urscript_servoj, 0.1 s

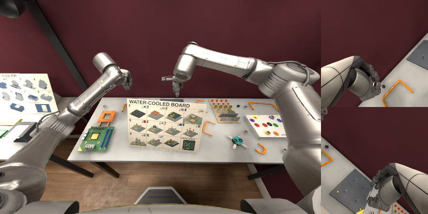R joints 77 48 -64 100 -125 85 -116, 644 -102 1036, -3 -10 -99, 100 2 -3, 30, tips 15 28 134, 25 74 135, 7 73 135, -11 44 71. L joints 46 40 -31 110 37 -90 38, 704 208 1038, 4 5 -100, -98 21 -3, 11, tips 16 -36 134, 26 -64 136, 6 -63 135, -11 -46 60. Torso joints 759. Base. Camera 137 0 1457, 68 -1 -74, -1 -100 0
servoj([1.3495, 0.8331, -1.1165, 1.7506, -2.1848, 1.4835, -2.0165]) # right
rq_move(182) # right
set_thumb([0.015, 0.028, 0.134]) # right
set_index([0.025, 0.074, 0.135]) # right
set_middle([0.007, 0.073, 0.135]) # right
set_ring([-0.011, 0.044, 0.071]) # right
servoj([0.8021, 0.6933, -0.5439, 1.9125, 0.6410, -1.5670, 0.6545]) # left
rq_move(227) # left
set_thumb([0.016, -0.036, 0.134]) # left
set_index([0.026, -0.064, 0.136]) # left
set_middle([0.006, -0.063, 0.135]) # left
set_ring([-0.011, -0.046, 0.060]) # left
set_torso([0.759])
set_base([0.000, 0.000, 0.0000])

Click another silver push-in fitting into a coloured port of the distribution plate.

rq_move(183) # right
set_thumb([0.015, 0.027, 0.134]) # right
set_middle([0.007, 0.074, 0.136]) # right
set_ring([-0.011, 0.044, 0.070]) # right
rq_move(255) # left
set_thumb([0.015, -0.048, 0.130]) # left
set_index([0.025, -0.056, 0.133]) # left
set_middle([0.006, -0.059, 0.134]) # left
set_base([0.000, 0.000, 0.0002])
